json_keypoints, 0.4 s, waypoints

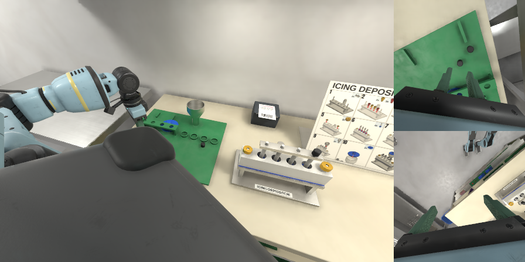R 349 -314 1304, 0 0 -100, 0 100 0, 110. L 270 586 971, -1 -1 -100, 11 99 -1, 34. Base. Head 48 43. Camera 116 62 1408, 49 55 -68, 75 -67 0
{"right": {"points": [349.1, -314.2, 1423.9, 348.9, -378.8, 1303.6, 349.0, -248.8, 1304.1]}, "left": {"points": [270.8, 586.2, 1090.6, 273.2, 612.5, 970.5, 267.2, 558.6, 970.8]}, "base": [0.0, 0.0, 0.000], "head": [0.842, 0.744]}

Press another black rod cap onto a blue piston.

{"right": {"points": [348.9, -314.4, 1424.5, 348.8, -378.9, 1304.2, 348.9, -248.9, 1304.7]}, "left": {"points": [268.7, 587.8, 1022.4, 271.3, 614.6, 902.4, 265.8, 560.7, 902.5]}, "base": [-0.1, 0.0, 0.000], "head": [0.841, 0.745]}
